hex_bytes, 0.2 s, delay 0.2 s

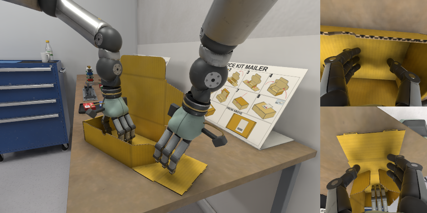R 47 267 405, -23 96 18, -61 0 -79, 65, tips 0 -42 145, 23 40 147, 0 40 147, -23 40 147. L -142 289 543, 4 100 3, -79 1 62, 66, tips 0 42 145, 23 -39 146, 0 -42 147, -23 -40 147. Base. Camera 310, 1 31 95, 100 -3 0

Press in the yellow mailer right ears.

7887F28458008008007C58008008008008008008008008008008008008057FC8038008008007C68008008008007F4800800800800800800800800800800
